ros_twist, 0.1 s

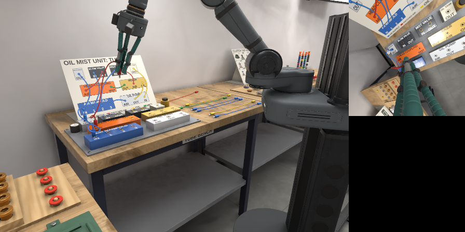R 693 169 1067, 33 3 -94, -41 -90 -17, 15. Base. Camera 253 963 1184, 26 -91 -33, -96 -28 0

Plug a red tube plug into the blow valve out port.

twist: {linear: {x: 0.095, y: -0.114, z: -0.197}, angular: {x: 0.04, y: -0.10, z: 0.35}}
gripper: {position: 0.000}
cmd_vel: {linear: {x: 0.000, y: 0.000}, angular: {z: 0.00}}
